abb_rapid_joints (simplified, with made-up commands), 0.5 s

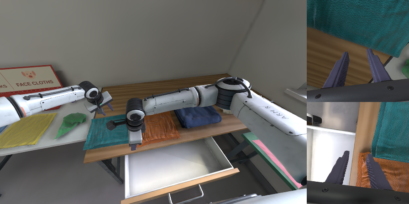R joints 83 15 -99 99 78 -71 -4, 413 32 866, 6 15 -99, 100 0 6, 42. L joints 88 25 -107 67 78 -56 -104, 666 182 870, 38 -1 -93, -43 88 -18, 43. Torso joints 391. Base. Head -12 42. Camera 152 -17 1367, 73 -15 -67, -21 -98 0
T_ROB_R: MoveAbsJ [83.0,14.7,-99.4,98.6,78.5,-70.9,-4.2], v10, fine, tool0;
T_ROB_R: g_MoveTo 41.7;
T_ROB_L: MoveAbsJ [87.6,25.3,-106.9,66.6,78.3,-56.4,-103.7], v10, fine, tool0;
T_ROB_L: g_MoveTo 43.4;
Set_torso [391.1];
Set_base [0.0,0.0,0.0];
Set_head [-11.9,41.9];

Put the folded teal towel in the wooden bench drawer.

T_ROB_R: MoveAbsJ [79.2,-1.4,-97.3,75.0,78.5,-67.4,-11.7], v300, fine, tool0;
T_ROB_R: g_MoveTo 44.8;
T_ROB_L: MoveAbsJ [86.0,21.2,-108.3,60.2,80.7,-55.1,-124.9], v60, fine, tool0;
Set_torso [394.0];
Set_base [-0.3,0.0,0.0];
Set_head [-11.8,41.9];
